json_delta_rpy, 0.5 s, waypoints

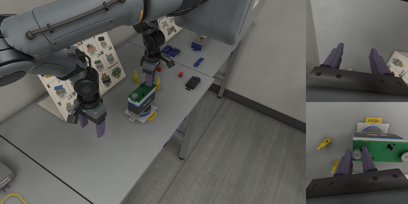R 243 -59 143, 0 0 -100, -22 98 0, 26. L 243 312 173, 0 0 -100, 100 0 0, 65. Base. Camera -190 706 858, 34 -64 -69, -84 -54 8

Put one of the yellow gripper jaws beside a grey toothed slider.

{"right": {"position": {"x": 3.7, "y": -2.3, "z": 15.6}, "rotation": {"roll": 0.0, "pitch": 0.0, "yaw": -0.3}, "grip": 0.38}, "left": {"position": {"x": -0.4, "y": 0.4, "z": 0.5}, "rotation": {"roll": -0.1, "pitch": 0.1, "yaw": 0.6}}, "base": {"forward": 0.1, "left": 0.0, "turn_left": 0.0}}
